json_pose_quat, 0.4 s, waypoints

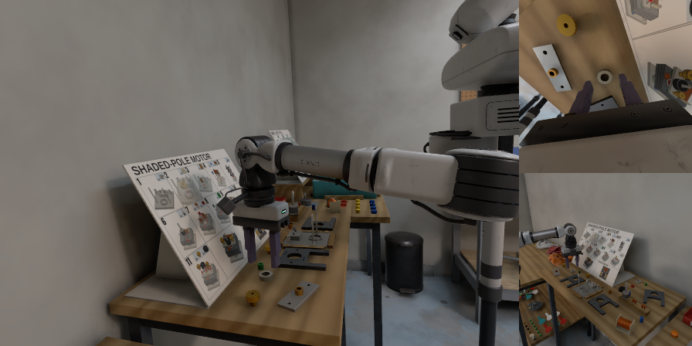R 665 250 44, 0 0 -100, 97 -26 0, 47. Base. Camera 470 806 304, 32 -94 -13, -95 -31 -7
{"arm": {"position": [0.665, 0.250, 0.044], "rotation": [0.001, -0.793, -0.609, -0.001], "gripper": 0.047}, "base": [0.000, 0.000, 0.000]}

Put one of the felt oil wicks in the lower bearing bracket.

{"arm": {"position": [0.663, 0.248, 0.018], "rotation": [0.001, -0.791, -0.612, -0.002]}}
